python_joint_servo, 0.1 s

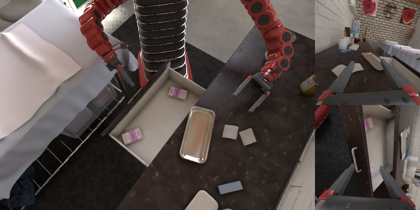R joints 46 -1 27 35 -89 26 -122, 450 -227 173, 54 42 -73, 65 34 68, 76. L joints 84 17 -23 0 60 -27 78, 657 250 242, 61 -79 -7, -75 -61 25, 80. Torso joints 607. Camera 918 -109 941, -39 0 -92, 12 99 -5
right.servo_j([0.809, -0.022, 0.477, 0.603, -1.560, 0.462, -2.136])
right.gripper.move(0.076)
left.servo_j([1.465, 0.299, -0.402, -0.005, 1.039, -0.474, 1.364])
left.gripper.move(0.080)
torso.move(0.607)

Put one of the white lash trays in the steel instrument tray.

right.servo_j([0.751, 0.004, 0.435, 0.619, -1.588, 0.504, -1.796])
right.gripper.move(0.080)
left.servo_j([1.468, 0.299, -0.404, -0.005, 1.038, -0.474, 1.365])
